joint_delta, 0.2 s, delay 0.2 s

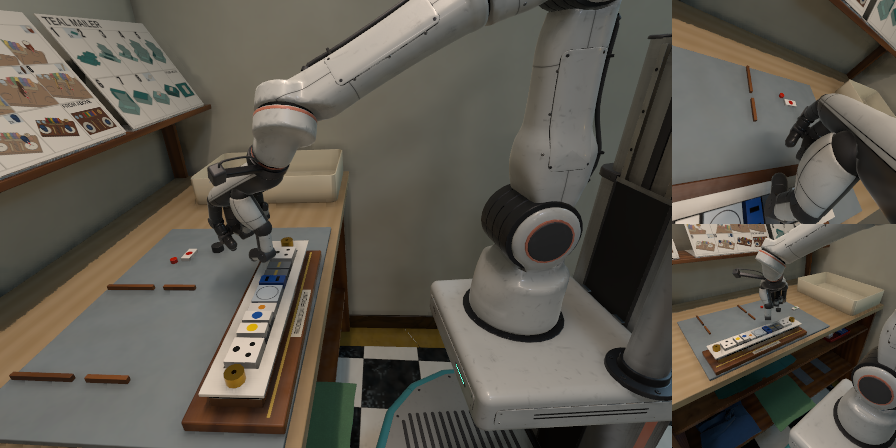R joints -2 -7 125 -51 47 57, 552 -52 91, 0 1 -100, 75 -66 -1, 28, tips 23 32 154, 24 101 156, 9 62 105, -14 57 94, -30 55 85. Torso joints 362. Base. Camera 371 519 429, 1 -90 -45, -100 2 -6

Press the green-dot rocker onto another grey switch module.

R569580419442574583501t500500500i500499500m500500500r500500500l500501499
